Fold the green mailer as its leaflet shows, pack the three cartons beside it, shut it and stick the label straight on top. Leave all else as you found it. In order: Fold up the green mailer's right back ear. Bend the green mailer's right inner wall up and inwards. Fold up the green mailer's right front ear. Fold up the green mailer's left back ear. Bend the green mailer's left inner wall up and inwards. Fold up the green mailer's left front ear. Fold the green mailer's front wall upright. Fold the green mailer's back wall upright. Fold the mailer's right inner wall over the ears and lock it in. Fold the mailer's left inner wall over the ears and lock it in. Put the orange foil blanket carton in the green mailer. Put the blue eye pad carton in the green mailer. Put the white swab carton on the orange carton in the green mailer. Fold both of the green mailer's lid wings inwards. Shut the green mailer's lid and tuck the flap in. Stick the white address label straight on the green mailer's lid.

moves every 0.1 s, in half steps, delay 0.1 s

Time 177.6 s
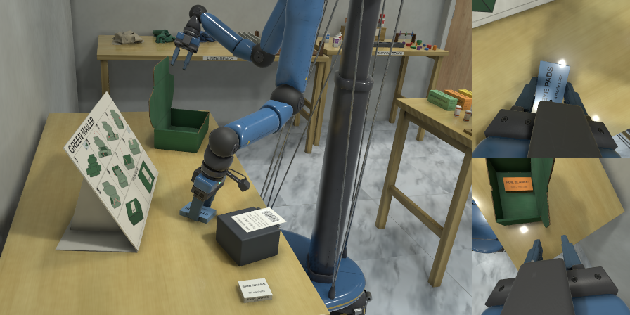C524 R448609712470585456405472511040e533591708 L485662521475596512543500590054e545596579

L500496500
L503480497
L509460495500500500490
L515442493
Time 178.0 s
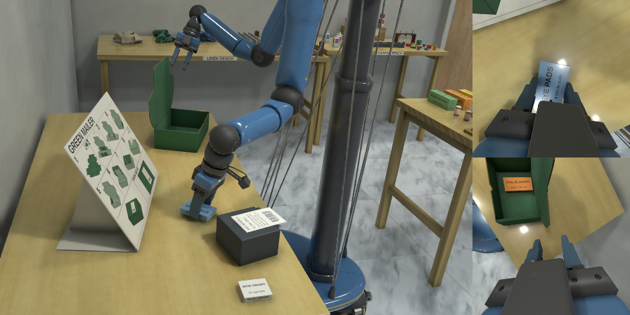C524 R448609712470585456405472511040e533591708 L486659520475596512543500590054e545596579

L514430499
L495426532501494502500
L472434570501488504500
L457454595501488504500
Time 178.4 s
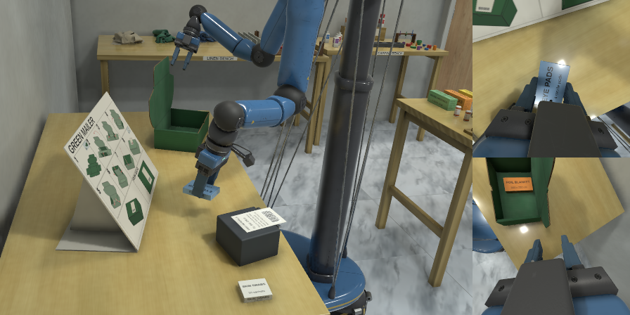C524 R448609712470585456405472511040e533591708 L486644524474596511540500592053e547596581

L450472609503488503500
L450484616504488505500
L454490618502488506500
L461492620502486506500
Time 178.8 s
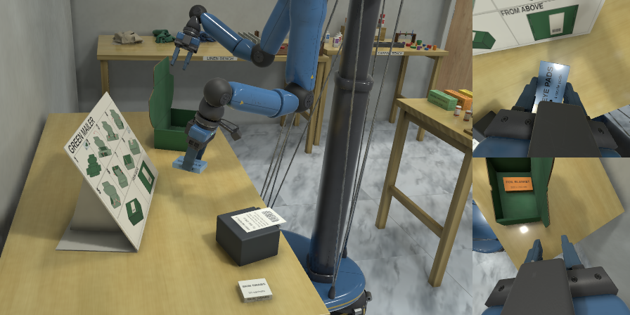C524 R448609712471585456405472511040e533591708 L476638548471595509531501595053e554597590

L465492622502486506500
L467494623504488507500
L467494623505488506500
L468496625504488505500
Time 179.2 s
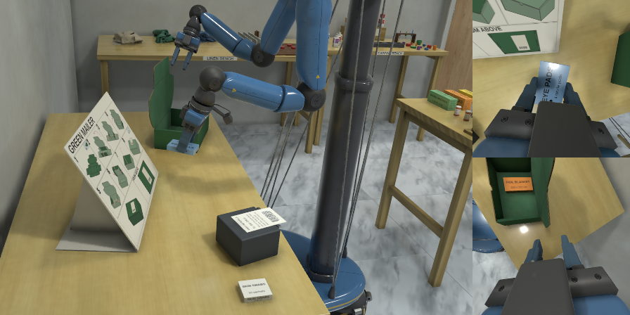C524 R448609712470585456405472511040e533591708 L467636578466594506519501598053e564596590

L471498619504488505500
L478498599503490503500
L486498571503494503500
L492498538
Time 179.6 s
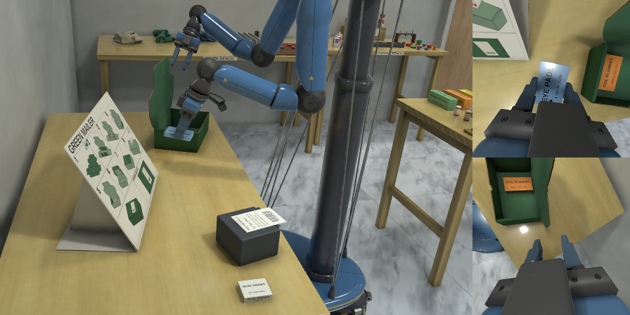C524 R448609712471585456405472511040e533591708 L463635600463593504512501599053e562596586

L497500513
hold
hold
L499502540499500498500
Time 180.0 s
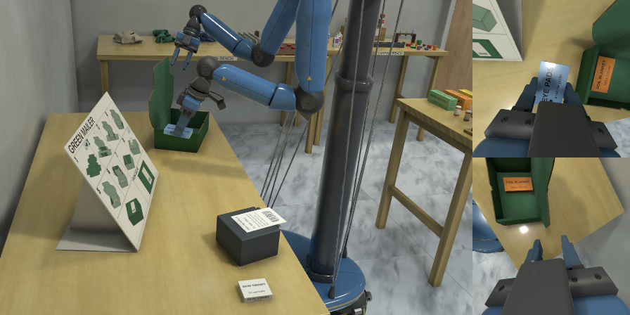C524 R448609712470585456405472511040e533591708 L462635601463593504512500599053e562596586

L498502582499500496500
L496502612501500494500
L496500627501500494500
L495498633501500494500
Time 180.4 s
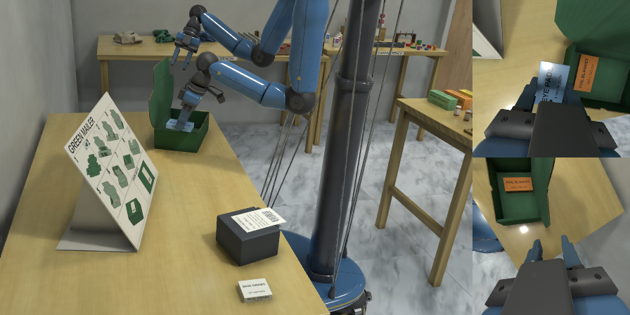C524 R448609712470585456405472511040e533591708 L462636624466594503511501599053e552597587

L497496635502500493500
L498490633502500493500
L499488631501502494500
L495506623501502494500
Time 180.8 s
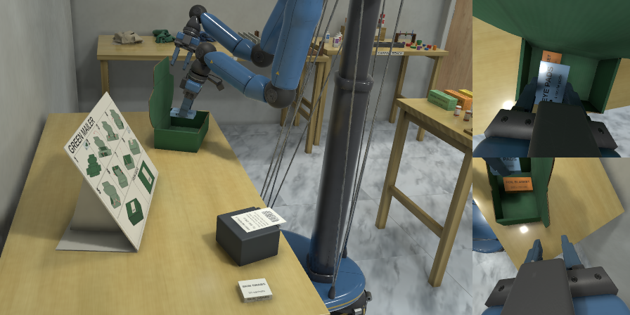C524 R448609712470585456405472511040e533591708 L462635650470595503511501599053e541596596

L492530610501500494500
L489552566502500496500
L488566520
L487572500
